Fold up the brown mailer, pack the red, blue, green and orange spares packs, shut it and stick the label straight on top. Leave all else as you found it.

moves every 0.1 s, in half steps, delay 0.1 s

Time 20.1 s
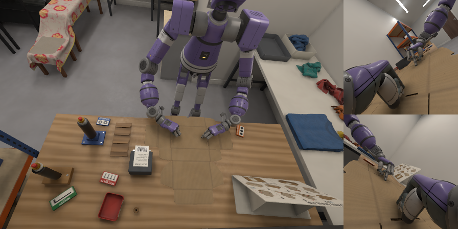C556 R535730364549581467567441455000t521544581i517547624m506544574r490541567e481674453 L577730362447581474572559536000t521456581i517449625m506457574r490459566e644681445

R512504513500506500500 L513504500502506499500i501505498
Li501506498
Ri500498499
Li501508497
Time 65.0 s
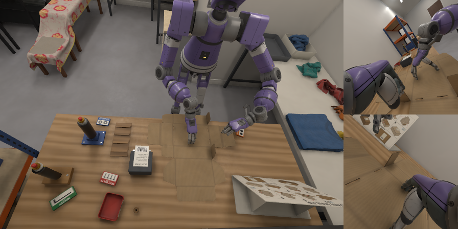C556 R554729366500600496518496402096t513486621i521605624m504607625r488607622e506684452 L603702359460590484583543536000t521456581i517452625m506457574r490459566e674657439

L594530500498504504500
Rt506506502 L594534495
L590540498500500503500
Rm501492503 L575554497498500504500
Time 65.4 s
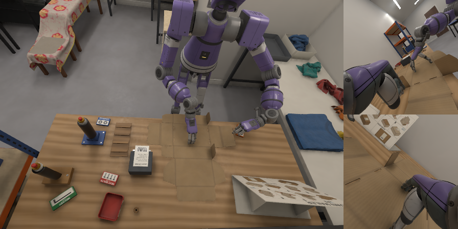C556 R554729365500600496518496402096t513485621i521605624m504606625r488607622e506684452 L623708360457589483582546533000t521456581i517452625m506457574r490459566e675659443

Rt506507502 L558574497499500506500e472524483
L532590496e459530471
L509592496498500501500e451532467
Rt506506501 L486562498
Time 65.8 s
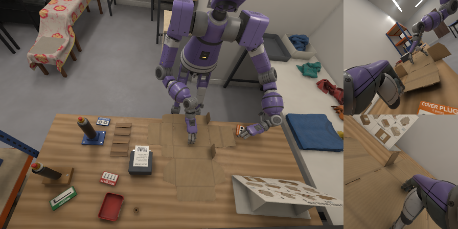C556 R554729366500600496518496402096t513486621i521605624m504606626r488607622e506684453 L633724360454587481580550532000t521456581i517452625m506457574r490459566e666665438

L476524498
Rm501492502 L476494498
L478478497
L468452497
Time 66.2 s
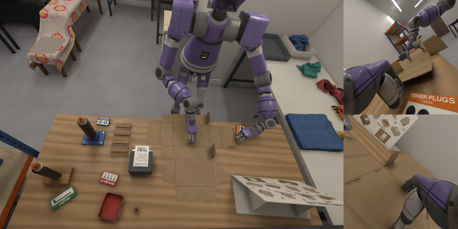C556 R554729366500600496518496402096t513486621i521605624m504607625r488607622e506684453 L629727360454587481580550532000t521456581i518454624m506457574r490459566e666666439

L453430497i499497501
L436426498501500502500
L426436498i499496501e519484508
L416452498e509490498
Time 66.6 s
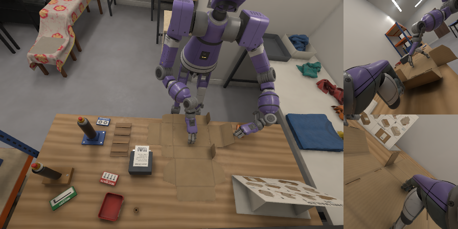C556 R554729366500600496518496402096t513486621i521605624m504607625r488607622e506684452 L620715360454587481580550532000t521456581i517454624m506457574r490459566e671663442

Rt506506502 L408464496e499494488
L403478497502500496500
L400488497504500492500
Rt506507502 L399502495504500489500
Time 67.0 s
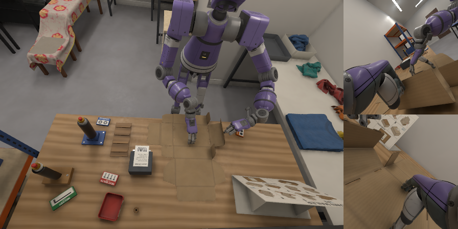C556 R554730365500600496518496402096t513485621i521605624m504606625r488607622e507684452 L599706360456588482581548533000t521456581i518455624m506457574r490459566e670661438

L405512496505500486500i499495502
L442510496
Li499494502
hold
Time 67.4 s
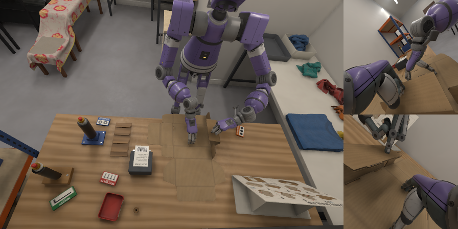C556 R554729365500600496518496402096t513486621i521605624m504606625r488607622e507684452 L583707360462591484585541534000t521456581i517451625m506457574r490459566e665662432

hold
L500504497502500499500
Rt506506501 Li499500500
hold
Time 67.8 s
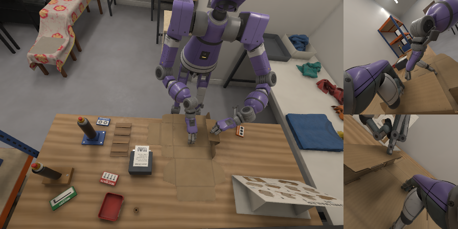C556 R554729366500600496518496402096t513486621i521605624m504606625r488607622e507684452 L583707360462591484585541534000t521456581i517449626m506457574r490459566e665662432

Li500501500
Li500502499
Rt506506502
hold
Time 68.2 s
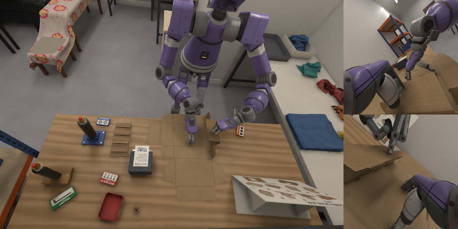C556 R554729366500600496518496402096t513486621i521605624m504607625r488607622e507684452 L583707360462591484585541534000t521456581i517451625m506457574r490459566e665662432

Li499498501
Rt506507502 Li499497501
Li499499501
L499502496i500502499
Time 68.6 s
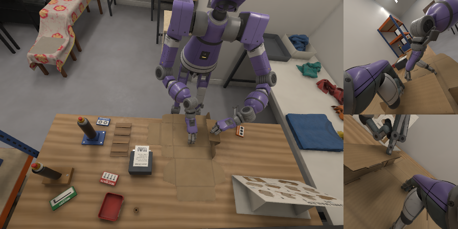C556 R554729366500600496518496402096t513486621i521605624m504606625r488607622e507684452 L583707360462591485585541534000t521456581i517449625m506457574r490459566e665662432

hold
Li500502499
hold
hold
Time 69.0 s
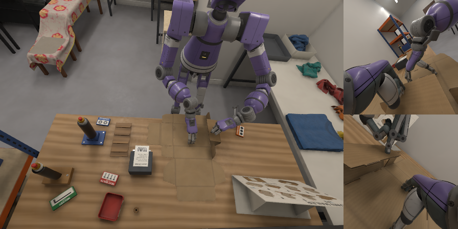C556 R554729366500600496518496402096t513486621i521605624m504606625r488607622e507684452 L583707360462591484585541534000t521456581i518455624m506457574r490459566e665662432

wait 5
Li499497501
hold
hold
Li499496501
